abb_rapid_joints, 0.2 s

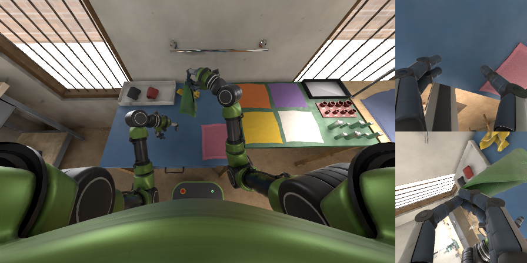R joints -16 11 126 42 -49 153, 596 41 1125, 57 59 -57, -40 -42 -82, 0, tips 0 -6 143, 12 4 145, -12 7 145. L joints 6 -5 128 46 -99 125, 434 164 893, 6 -13 -99, 41 -90 14, 66, tips 0 42 146, 12 -41 147, -12 -41 147. Torso joints 589. Base. Head 0 63. Camera 96 1 1575, 45 0 -89, 0 -100 0
T_ROB_R: MoveAbsJ [-15.7,11.5,125.6,41.5,-49.5,152.8], vmax, fine, tool0;
T_ROB_R: g_MoveTo 0.0;
T_ROB_R: Set_thumb [0.0,-6.1,142.9];
T_ROB_R: Set_index [11.5,4.2,144.8];
T_ROB_R: Set_middle [-11.5,7.0,145.2];
T_ROB_L: MoveAbsJ [6.4,-5.4,127.6,45.7,-99.2,125.4], vmax, fine, tool0;
T_ROB_L: g_MoveTo 66.1;
T_ROB_L: Set_thumb [0.0,41.9,145.6];
T_ROB_L: Set_index [11.5,-41.4,146.8];
T_ROB_L: Set_middle [-11.5,-41.1,146.7];
Set_torso [589.5];
Set_base [0.0,0.0,0.0];
Set_head [0.0,63.1];

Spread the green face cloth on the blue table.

T_ROB_R: Set_thumb [0.0,1.0,139.7];
T_ROB_R: Set_index [11.5,-1.0,142.6];
T_ROB_R: Set_middle [-11.5,0.7,142.9];
T_ROB_L: g_MoveTo 67.0;
T_ROB_L: Set_thumb [0.0,42.5,145.6];
T_ROB_L: Set_index [11.5,-42.1,146.8];
T_ROB_L: Set_middle [-11.5,-41.4,146.7];
Set_head [0.1,63.0];
